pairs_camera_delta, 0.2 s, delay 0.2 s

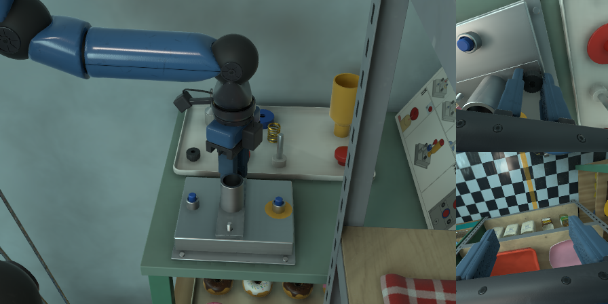R -154 281 486, 1 79 62, 9 -62 78, 94. L 10 39 955, 1 79 62, 52 -53 67, 25. Base. Camera 682, -1 -79 -62

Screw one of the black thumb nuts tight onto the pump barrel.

R: position x=+0 y=+0 z=+0 | L: position x=-1 y=+0 z=-1 rotation rx=+0.5 ry=+43.5 rz=+34.2 grip=-25 | base forward=+0 left=+0 turn_left=+0.0
